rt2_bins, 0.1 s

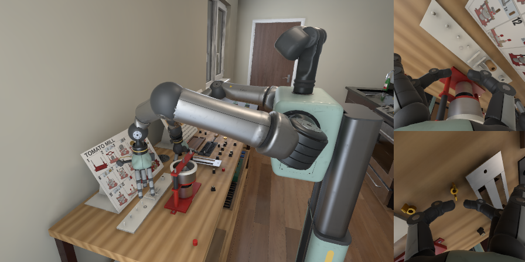R 601 -262 34, -13 -24 -96, -46 -84 28, 14, tips 0 -17 129, 23 101 131, 0 15 131, -23 101 131. L 619 142 137, -2 0 -100, 62 -79 -1, 27, tips 0 23 129, 23 -102 129, 0 -21 130, -23 -100 132. Base. Camera 157 804 676, 30 -88 -36, -95 -33 1

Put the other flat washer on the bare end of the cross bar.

0 128 128 128 128 128 128 226 128 128 128 128 128 128 128 128 128 128 128 128 128 129 110 127 127 118 201 128 128 128 128 128 128 128 128 128 128 128 128 128 128 128
